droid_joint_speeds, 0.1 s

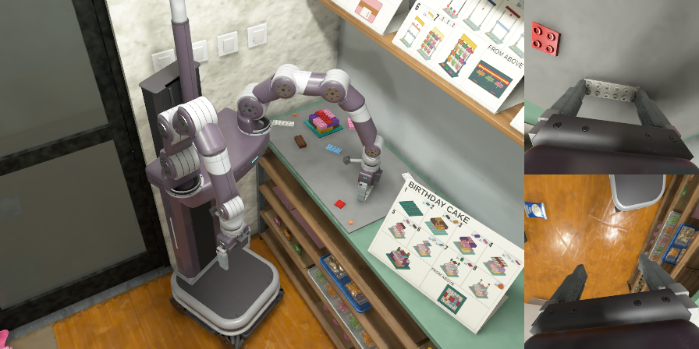R joints 14 9 30 122 0 19 -14, 326 -254 965, 0 0 -100, 0 100 0, 94. L joints 20 48 25 79 0 28 -12, 473 343 847, 0 0 -100, -14 99 0, 89. Torso joints 752. Base. Camera 977 -924 2231, -44 56 -70, 79 61 -2

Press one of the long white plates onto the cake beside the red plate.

[0.00, 0.00, 0.00, 0.00, 0.00, 0.00, 0.00, 0.00, 0.00, 0.00, 0.00, 0.00, 0.00, 0.00, 0.00, 0.18, 0.000, 0.000, 0.000, 0.00]
